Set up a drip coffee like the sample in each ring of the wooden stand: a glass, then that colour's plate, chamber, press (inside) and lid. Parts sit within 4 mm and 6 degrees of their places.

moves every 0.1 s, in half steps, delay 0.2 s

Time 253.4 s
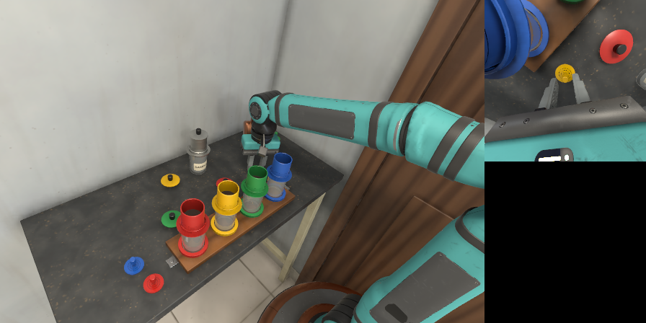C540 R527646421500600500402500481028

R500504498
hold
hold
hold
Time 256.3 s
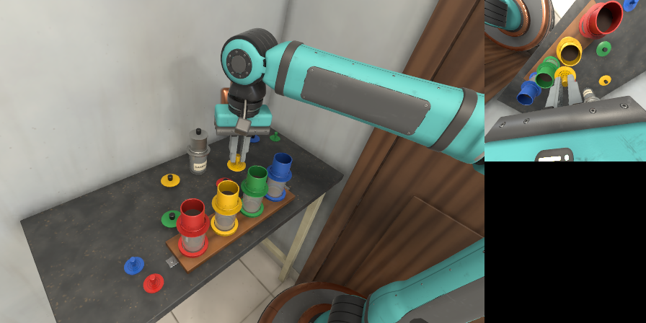C540 R507598373500600501402501481011

R498526489
hold
hold
R502500498
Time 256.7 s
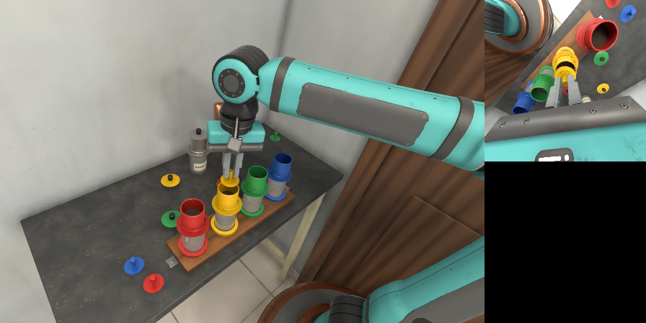C540 R505603367500600500402500481011

hold
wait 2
R500514498
R500532500
R500542500
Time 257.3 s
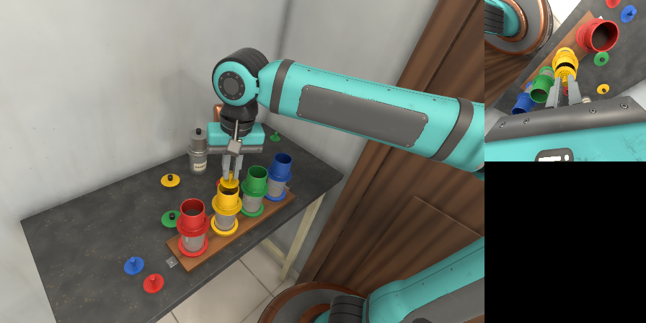C540 R505604367500600500402500481011

R502544500
R502540498
R502536498
R502530498
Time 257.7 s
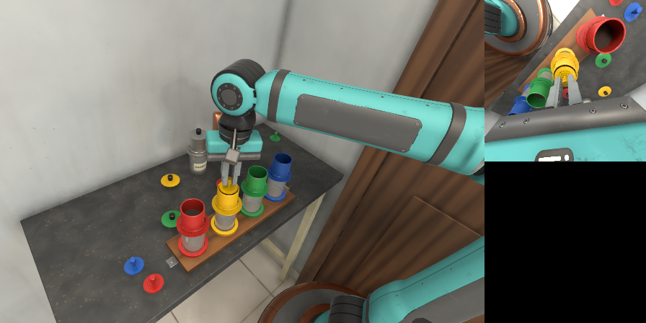C540 R505610367500600500402500481011

R502526498
R502520498
R500514498
hold
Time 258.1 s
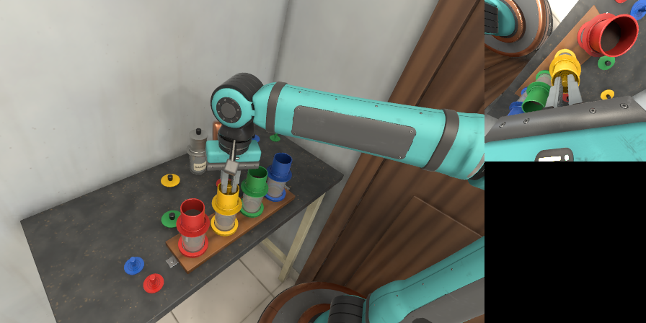C540 R505616367500600500402500481011

hold
hold
hold
R502498498500500500510
R502498498500500500506
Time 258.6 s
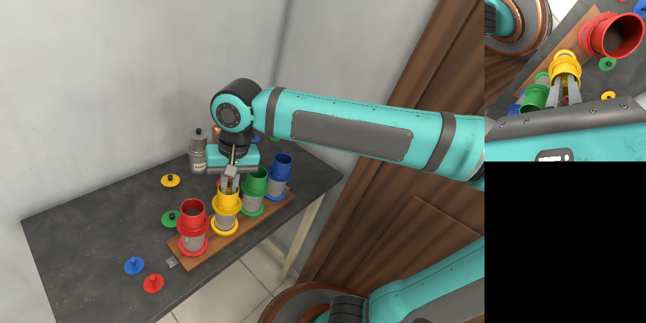C540 R505618367500600500402500481011

hold
hold
R502490500
R502472500
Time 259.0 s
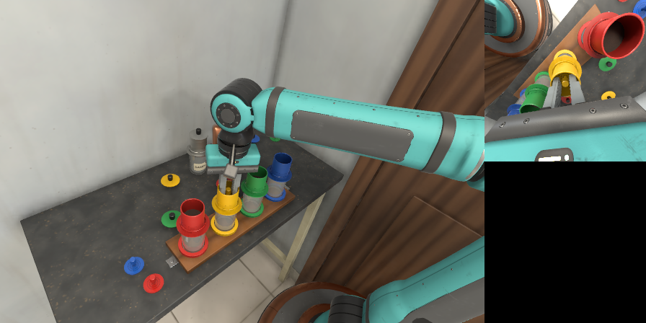C540 R505618367500600500402500481017

R499456496
R494446491
R480448476500494500500
R460456453500488500500
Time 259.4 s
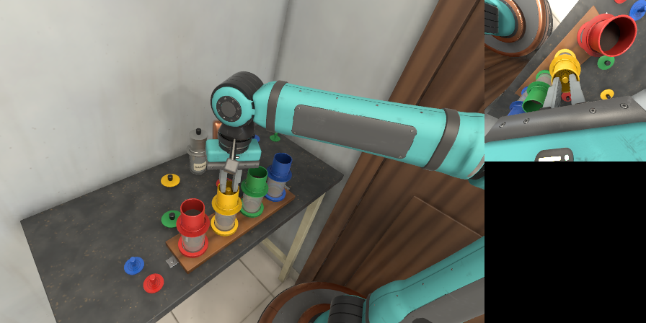C540 R505614367500600500402500481017

R440470431500482500500
R425486414500480500500
R415500403500476500500
R410508398499476502500
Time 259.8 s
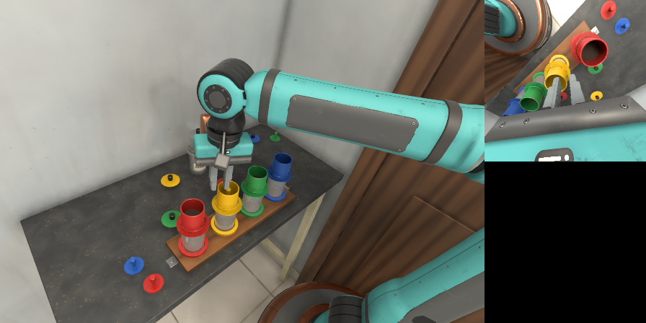C540 R498607360500600500403500474017

R412514401499476502500
R418524407497478501500
R426536415497480501500
R435550424497482501500
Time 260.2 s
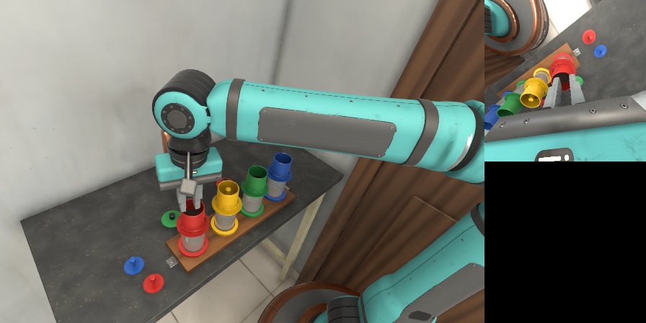C540 R483608344500600501408501462017

R445568434499484502500
R453584446499486502500
R464598456500490500500
R474608468500492500500
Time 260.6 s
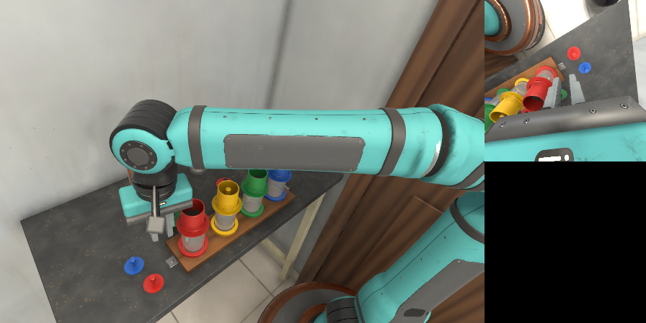C540 R474616333500600500412500453017

R484604479
R493588489
R499558495
R501530498
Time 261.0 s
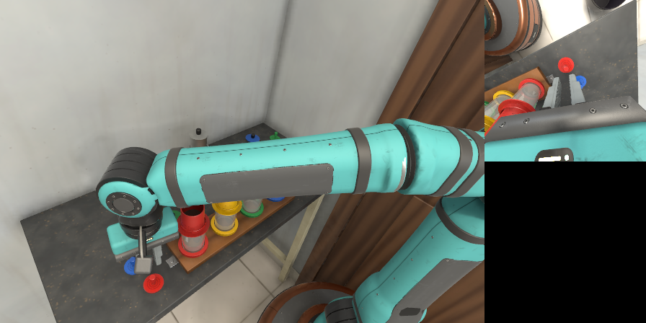C540 R468633327501600501414501449017

R503512499
hold
hold
hold
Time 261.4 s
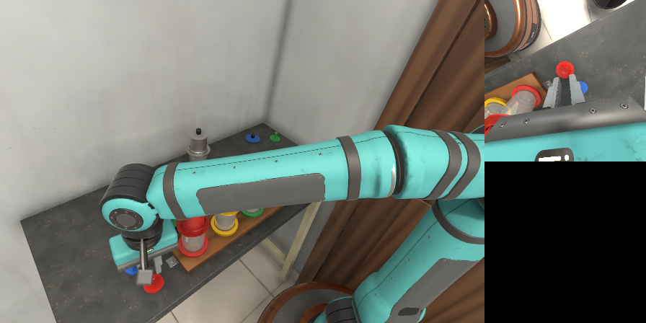C540 R468640326500600500414500449017

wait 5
R504496500
hold
hold
hold
hold
R501514498500500500511
